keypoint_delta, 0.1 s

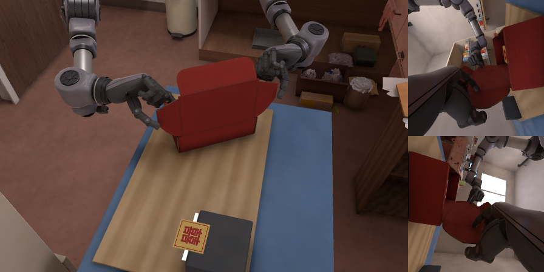R -90 540 538, 70 28 -66, 72 -32 62, 28, tips 15 17 125, 23 76 126, 5 44 74, -11 40 66, -27 38 60. L 159 540 622, -16 28 -95, 94 32 -6, 28, tips 15 -17 124, 23 -77 126, 5 -43 74, -11 -40 66, -27 -38 59. Base. Camera 1515, 0 75 66, 100 0 0

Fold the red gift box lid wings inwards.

R512501509493499495489501486t500500500i500500500m500499500r500500500l500500500 L484501500516501500507499495t500500500i500500500m500500500r500500500l500500500 B500500500
